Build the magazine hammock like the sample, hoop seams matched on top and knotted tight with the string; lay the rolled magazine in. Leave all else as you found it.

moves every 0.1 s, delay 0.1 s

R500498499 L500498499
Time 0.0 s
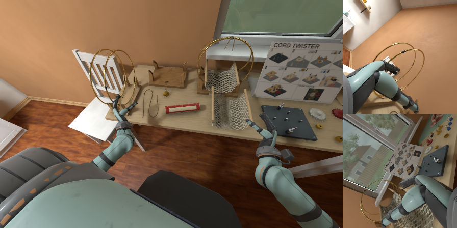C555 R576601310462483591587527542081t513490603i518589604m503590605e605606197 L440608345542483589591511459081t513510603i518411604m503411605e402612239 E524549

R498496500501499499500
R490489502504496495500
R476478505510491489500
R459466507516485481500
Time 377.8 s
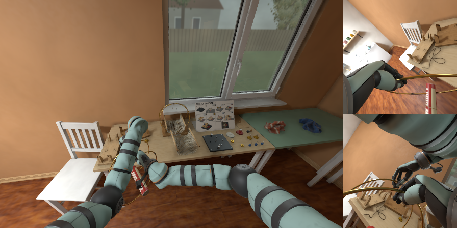C533 R454633347441574533466440572000t511548599i517535602m503537604e558595299 L441631365506600503599494489000t510457602i518460604m503456606e450608289 E500532

B506505493
B507506492
B508506492
B508507491
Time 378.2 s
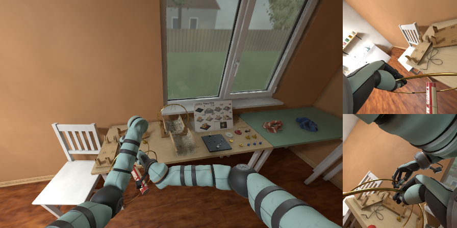C533 R454632347441574533466440572000t511548599i517535602m503537604e558595299 L441631365506600503599494489000t510457602i518460604m503456606e450608290 E500532

B508507490
B509508490
B510508490
B510509489
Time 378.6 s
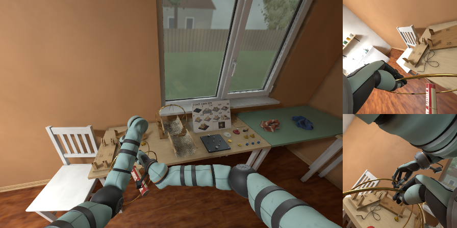C533 R454632347441574533466440572000t511548599i517535602m503537604e558595299 L441631365506600503599494489000t510457602i518460604m503456606e451608289 E500532

B511509488
B511509487
B512510487
B512510487
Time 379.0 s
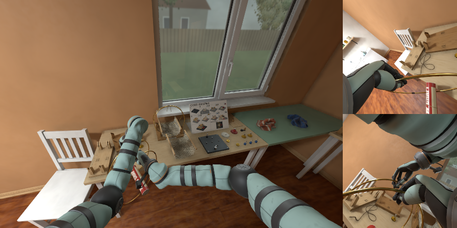C533 R454633347442574533466440572000t511548599i517535602m503537604e558595299 L441631365506600503599494489000t510457602i518460604m503456606e451608289 E500532

B512510486
B512511486
B513511486
B513510486
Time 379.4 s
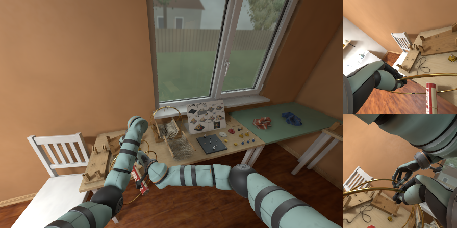C533 R454633346441574533466440572000t511548599i517535602m503537604e557595299 L441631365506600503599494489000t510457602i518460604m503456606e450608290 E500532

B513511486
B513511486
B513511485
B513511485
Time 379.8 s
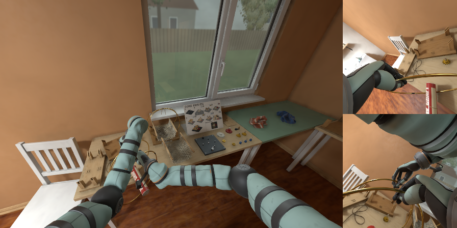C533 R454633347441574533466440572000t511548599i517535602m503537604e558595299 L441631365506600503599494489000t510457602i518460604m503456606e450608290 E500532

B513511486
B513511486
B513511486
B513510486
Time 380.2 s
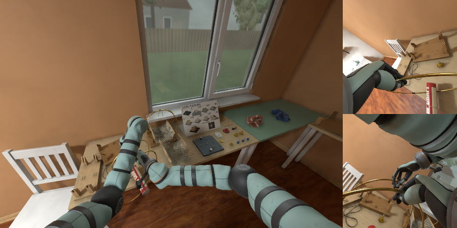C533 R454633347442574533466440572000t511548599i517535602m503537604e558595299 L441631365506600503599494489000t510457602i518460604m503456606e451608289 E500532

B512510486
B512510486
B512510487
B511510487
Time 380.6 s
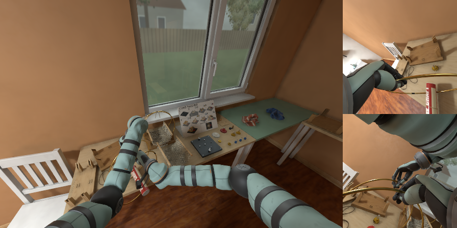C533 R454633346442574533466440572000t511548599i517535602m503537604e558595299 L441631365506600503599494489000t510457602i518460604m503456606e450608290 E500532

B511510487
B511509488
B510508489
B510508489
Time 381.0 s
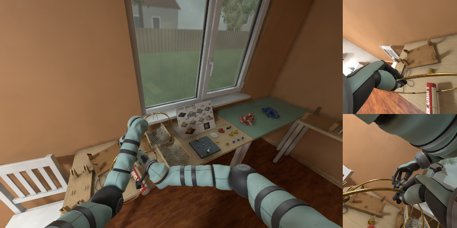C533 R454633346442574533466440572000t511548599i517535602m503537604e558595299 L441631365506600503599494489000t510457602i518460604m503456606e451608289 E500532

B509508490
B509507491
B508507491
B507507491
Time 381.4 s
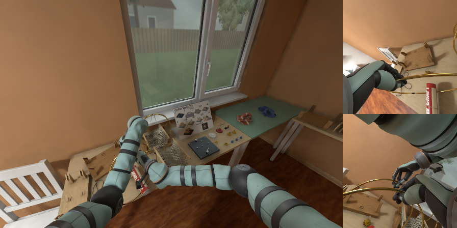C533 R454633346442574533466440572000t511548599i517535602m503537604e558595299 L441631365506600503599494489000t510457602i518460604m503456606e451608289 E500532

B507506492
B506505493
Lt499490495 B505504494
B505504495
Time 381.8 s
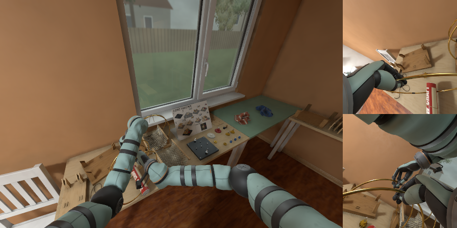C533 R454633346442574533466440572000t511549599i517535602m503536603e558595299 L441631365506600503599494489000t510457602i518460604m503456606e451608289 E500532

B505504496
B503503496
B502502497
B502502498
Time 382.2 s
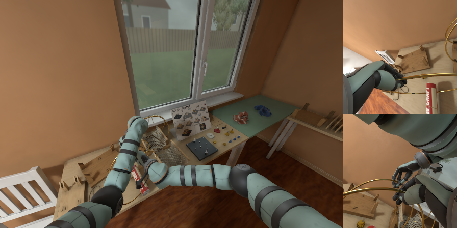C533 R454633346442574533466440572000t511549599i517535602m504533602e558595299 L441631365506600503599494489000t510457602i518460604m503456606e451608289 E500532

hold
hold
hold
L501498498
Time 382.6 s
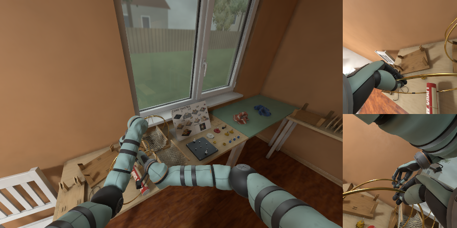C533 R454633346442574533466440572000t511549599i517535602m504533602e558595299 L441631365506600503599494489000t510457602i518460604m503456606e451608290 E500532

hold
hold
hold
hold
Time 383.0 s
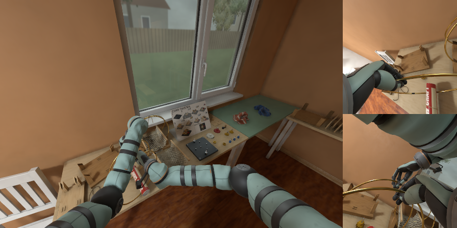C533 R454633347441574533466440572000t511549599i517535602m504533602e558595299 L441631365506600503599494489000t510457602i518460604m503456606e450608290 E500532

hold
hold
hold
hold
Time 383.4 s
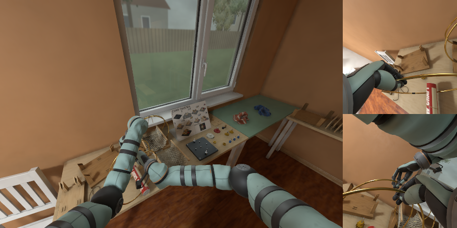C533 R454633346442574533466440572000t511549599i517535602m504533602e558595299 L441631365506600503599494489000t510457602i518460604m503456606e450608290 E500532

hold
hold
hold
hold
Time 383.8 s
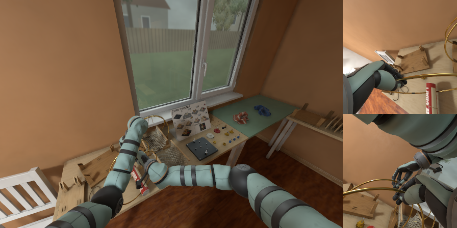C533 R454633346442574533466440572000t511549599i517535602m504533602e558595299 L441631365506600503599494489000t510457602i518460604m503456606e450608290 E500532

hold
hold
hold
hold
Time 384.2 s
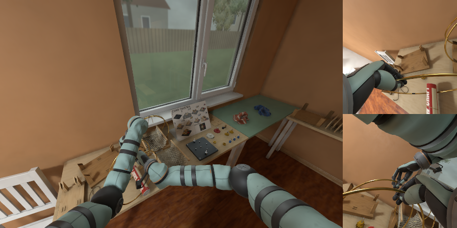C533 R454633346442574533466440572000t511549599i517535602m504533602e558595299 L441631365506600503599494489000t510457602i518460604m503456606e450608290 E500532

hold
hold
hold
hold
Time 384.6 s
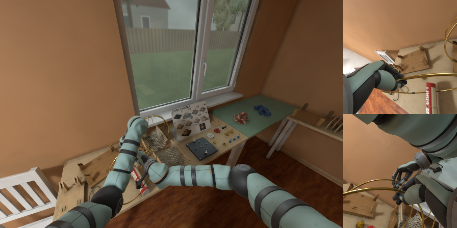C533 R454633346442574533466440572000t511549599i517535602m504533602e558595299 L441631365506600503599494489000t510457602i518460604m503456606e450608290 E500532

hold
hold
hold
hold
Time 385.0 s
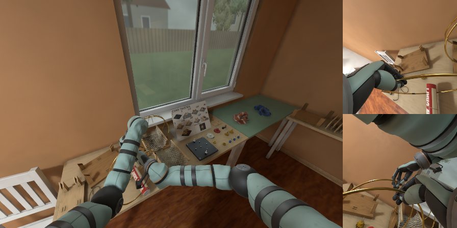C533 R454633346442574533466440572000t511549599i517535602m504533602e558595299 L441631365506600503599494489000t510457602i518460604m503456606e450608290 E500532

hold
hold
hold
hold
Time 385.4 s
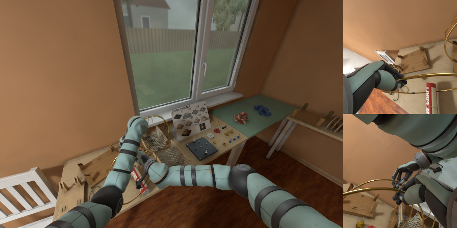C533 R454633346442574533466440572000t511549599i517535602m504533602e558595299 L441631365506600503599494489000t510457602i518460604m503456606e450608290 E500532

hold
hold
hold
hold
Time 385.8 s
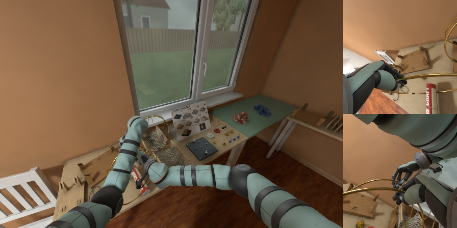C533 R454633346442574533466440572000t511549599i517535602m504533602e558595299 L441631365506600503599494489000t510457602i518460604m503456606e450608290 E500532

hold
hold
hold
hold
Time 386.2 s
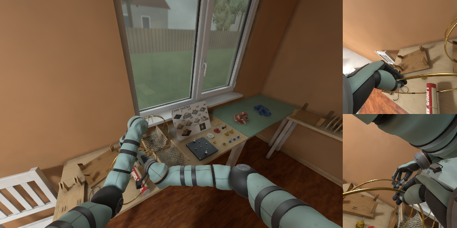C533 R454633346442574533466440572000t511549599i517535602m504533602e558595299 L441631365506600503599494489000t510457602i518460604m503456606e450608290 E500532

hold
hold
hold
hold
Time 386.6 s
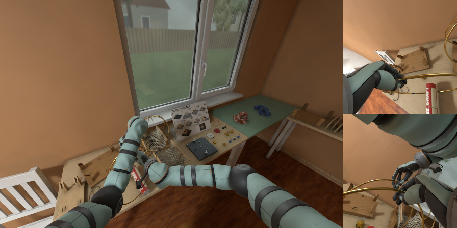C533 R454633346442574533466440572000t511549599i517535602m504533602e558595299 L441631365506600503599494489000t510457602i518460604m503456606e450608290 E500532

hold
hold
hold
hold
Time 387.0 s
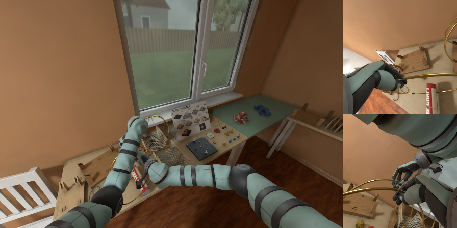C533 R454633346442574533466440572000t511549599i517535602m504533602e558595299 L441631365506600503599494489000t510457602i518460604m503456606e450608290 E500532

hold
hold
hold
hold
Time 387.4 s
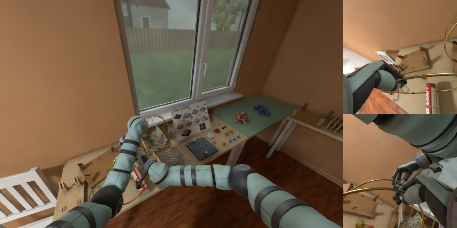C533 R454633346442574533466440572000t511549599i517535602m504533602e558595299 L441631365506600503599494489000t510457602i518460604m503456606e450608290 E500532

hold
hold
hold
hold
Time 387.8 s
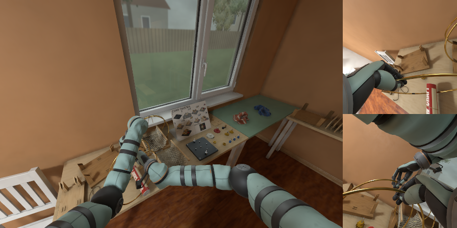C533 R454633346442574533466440572000t511549599i517535602m504533602e558595299 L441631365506600503599494489000t510457602i518460604m503456606e450608290 E500532

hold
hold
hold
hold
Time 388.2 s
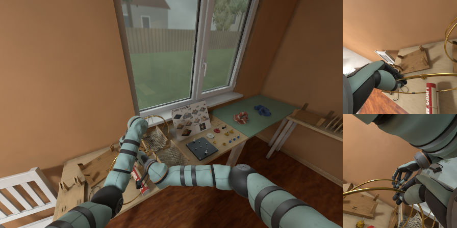C533 R454633346442574533466440572000t511549599i517535602m504533602e558595299 L441631365506600503599494489000t510457602i518460604m503456606e450608290 E500532

R501500498 L500499499
R501502498 L500501499
R501503499 L500502499
R501503499 L500502499
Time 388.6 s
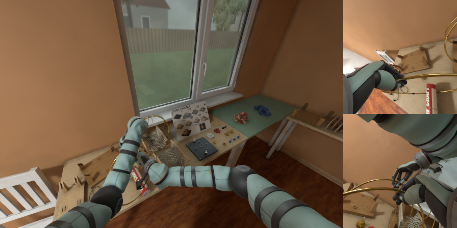C533 R454633346441574533466440572000t511549599i517535602m504533602e558596299 L441632365506600503599494489000t510457602i518460604m503456606e450608290 E500532

R501503498 L500501499
R501502498 L500501499
R501502499 L500502499
R501502499 L500502499
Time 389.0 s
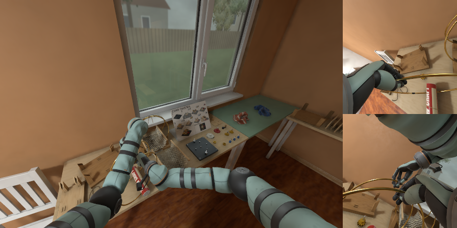C533 R454636346441574533466440572000t511549599i517535602m504533602e557598298 L441634366506600503599494489000t510457602i518460604m503456606e449608290 E500532

R501502499 L500501500
R501502498 L499500501
R501501498 L498499502501500501500
L497499503501500502500
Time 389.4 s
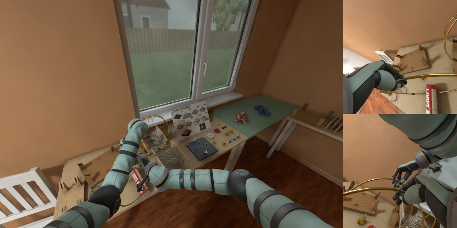C533 R454638346442574533466440572000t511549599i517535602m504533602e557599297 L440635366506600503599494489000t510457602i518460604m503456606e448608290 E500532

L496498504502500502500
R500498499 L496497505502500502500
L495497505502500502500
R501498498 L495497505502500502500
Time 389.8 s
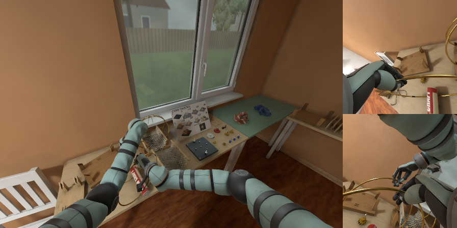C533 R454638347442574533466440572000t511549599i517535602m504533602e556599297 L438636369503600505599497489000t510457602i518460604m503456606e447607291 E500532

L495498505502500503500
L495497505502500503500
R501499499 L496497505502500502500
L496498505502500502500
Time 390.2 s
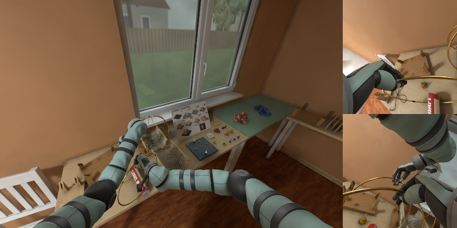C533 R454638346442574533466440572000t511549599i517535602m504533602e556599297 L436636372499600508599502489000t510457602i518460604m503456606e444605293 E500532

L496498504502500502500
L496497504502500503500
L496498505502500503500
L496499504502500502500
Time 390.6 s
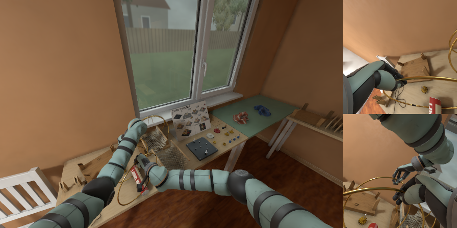C533 R454638347442574533466440572000t511550598i517535602m504533602e556599297 L433636375495599510599506489000t510457602i518460604m503456606e443604294 E500532

L496499504502500502500
L496498504502500503500
L496498504502500503500
L496498504502500502500
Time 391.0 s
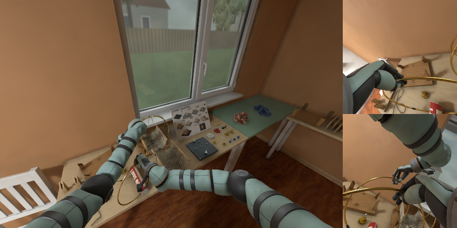C533 R454639347442574533466440572000t511550598i517535602m504533602e556599297 L431637378492599513599510489000t510457602i518460604m503456606e442602296 E500532

L496499504502500502500
L497499504502501502500t500490496
L497499503502501503500
L496499503502500503500
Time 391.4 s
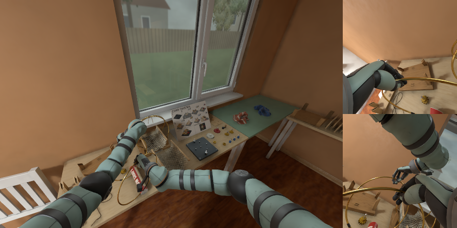C533 R454639347442574533466440572000t511550598i517535602m504533602e556599297 L429637380489598516598513489000t510457602i518460604m503456606e441600297 E500532

L496499504502500502500
L496499504502500502500
L497498504502500502500
L497498504502500502500
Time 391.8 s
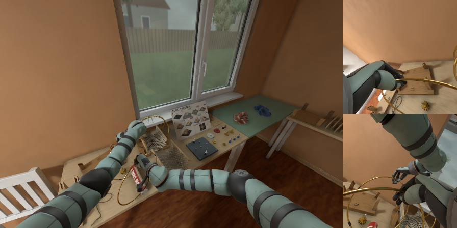C533 R454639347442574533466440572000t511550598i517535602m504533602e556599297 L427638383485597518598517490000t510457603i518460604m503456606e440598298 E500532

L496497504502500503500
L496497504502500503500
L496497504502500502500
L496497503502500502500
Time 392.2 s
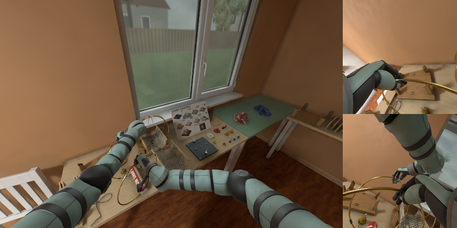C533 R454639347442574533466440572000t511550598i517535602m504533602e556599297 L425638386481596521597521490000t509457603i518460604m503455606e441595300 E500532

L497497502502500502500
L497497502
L498497501501499501500
L500497500
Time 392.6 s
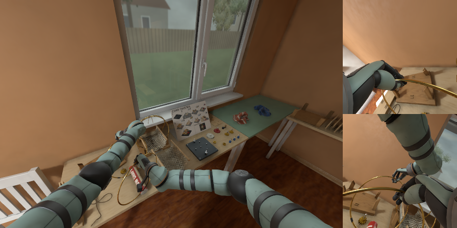C533 R454638347442574533466440572000t511550598i517535602m504533602e556599297 L423638388479595523597523490000t509457603i518460604m503455606e441593301 E500532

hold
hold
L500496498
hold
R501498498
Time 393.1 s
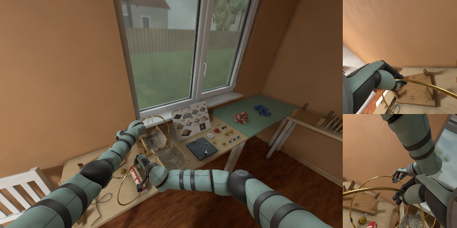C533 R454638347442574533466440572000t511550598i517535602m504533602e556599297 L423638388479595523597524491000t509457603i518460604m503455606e441592302 E500532

R501499498
hold
Rt505510494
hold
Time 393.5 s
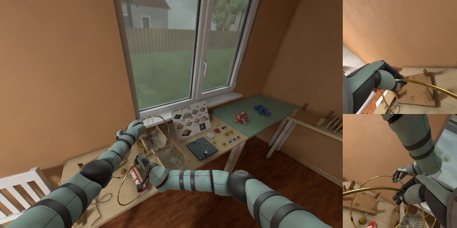C533 R454639346442574533466440572000t511550598i517535602m504533602e556600297 L423638388479595523597524491000t509457603i518460604m503455606e441592302 E500532

hold
hold
hold
hold
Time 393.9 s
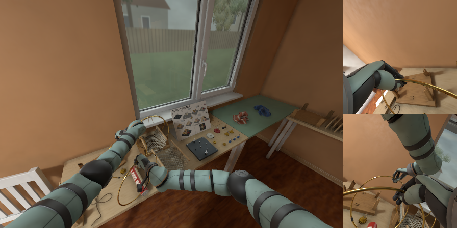C533 R454639346442574533466440572000t511550598i517535602m504533602e556600297 L423638388479595523597524491000t509457603i518460604m503455606e441592302 E500532

hold
hold
hold
hold
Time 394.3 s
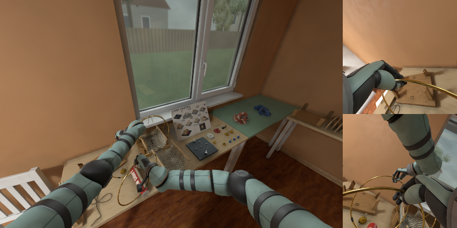C533 R454639346442574533466440572000t511550598i517535602m504533602e556600297 L423638388479595523597524491000t509457603i518460604m503455606e441592302 E500532

hold
hold
hold
Lt501490495i499505498m501509495
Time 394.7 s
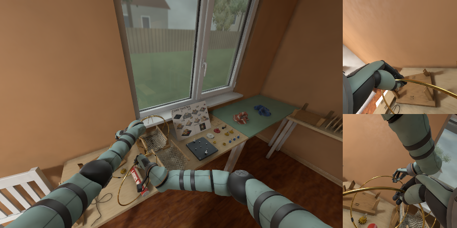C533 R454639346442574533466440572000t511550598i517535602m504533602e556600297 L423638388479595523597524491000t509457603i518460604m503455606e441592302 E500532

hold
hold
hold
L500498498501502502500
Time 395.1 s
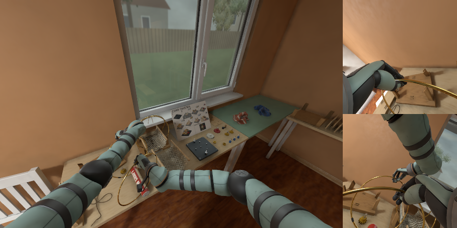C533 R454639346442574533466440572000t511550598i517535602m504533602e556600297 L423638388479595523597524491000t509457602i518460604m503455606e441592302 E500532

L500499499502503503500
L499499499502503503500
L499498499502503503500
L499498500502503502500
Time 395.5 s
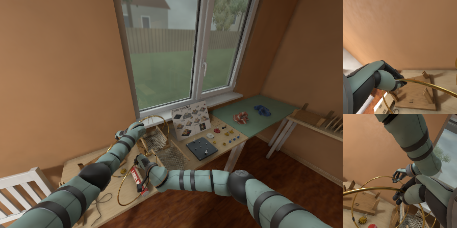C533 R454639346442574533466440572000t511550598i517535602m504533602e556599297 L423638389476594526595528487000t510457602i518460604m503456606e440594301 E500532

L499498500502502502500
L498498500501502502500
L498497501501502502500
L498497501
